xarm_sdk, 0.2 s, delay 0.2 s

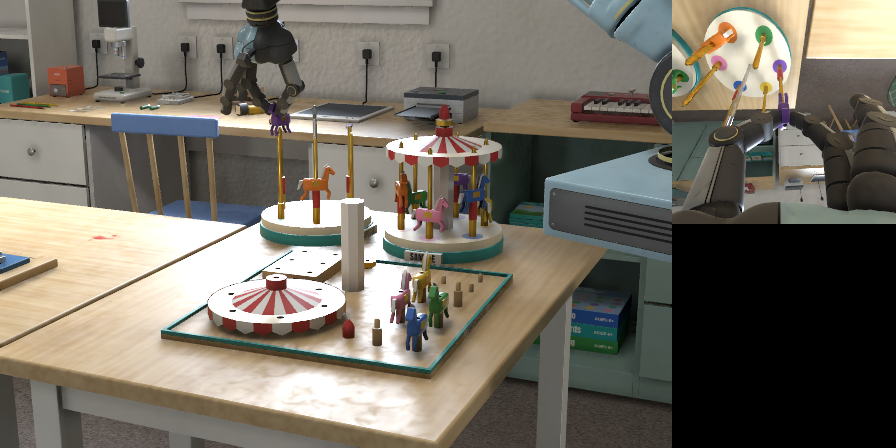R 945 44 255, 16 -27 -95, 94 33 7, 5, tips 0 -14 176, 30 95 177, 0 14 177, -30 94 177. Base. Camera -646 1410 575, 70 -67 -26, -70 -72 -1
arm.set_servo_cartesian([944.9, 43.6, 255.3, 175.9, 17.8, 107.9])
arm.set_gripper_position(30)
arm.move_thumb(0.0, -14.4, 175.7)
arm.move_index(30.3, 94.5, 176.7)
arm.move_middle(0.0, 14.3, 177.4)
arm.move_ring(-30.3, 94.3, 176.7)
base.move(0.0, 0.0, 0.0)

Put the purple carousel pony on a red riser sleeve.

arm.set_servo_cartesian([945.5, 44.1, 236.9, 175.8, 17.8, 108.0])
arm.set_gripper_position(0)
arm.move_thumb(0.0, -3.7, 171.6)
arm.move_index(30.3, 94.4, 176.7)
arm.move_middle(0.0, -2.4, 170.2)
base.move(-0.2, 0.0, 0.0)
